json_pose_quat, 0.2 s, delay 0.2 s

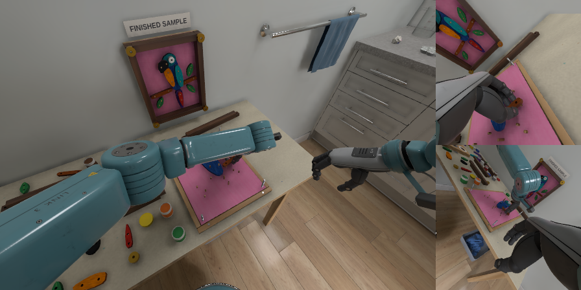R 402 -290 145, 0 0 -100, 64 77 0, 44, tips 15 17 125, 23 75 125, 6 76 126. L 550 -46 44, -3 0 -100, -77 -64 2, 11, tips 15 -32 124, 24 -58 125, 6 -58 125. Base. Head 0 49. Camera 164 0 554, 66 0 -75, 0 -100 0
{"right": {"position": [0.402, -0.290, 0.145], "rotation": [0.001, 0.338, 0.941, 0.002], "gripper": 0.044, "thumb": [0.015, 0.017, 0.125], "index": [0.023, 0.075, 0.125], "middle": [0.006, 0.076, 0.126]}, "left": {"position": [0.550, -0.046, 0.044], "rotation": [0.007, 0.906, -0.423, -0.011], "gripper": 0.011, "thumb": [0.015, -0.032, 0.124], "index": [0.024, -0.058, 0.125], "middle": [0.006, -0.058, 0.125]}, "base": [0.000, 0.000, 0.000], "head": [0.000, 0.849]}

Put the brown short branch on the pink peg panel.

{"left": {"position": [0.550, -0.047, 0.030], "gripper": 0.000, "thumb": [0.015, -0.036, 0.123], "index": [0.023, -0.056, 0.125], "middle": [0.006, -0.056, 0.124]}, "head": [-0.001, 0.849]}
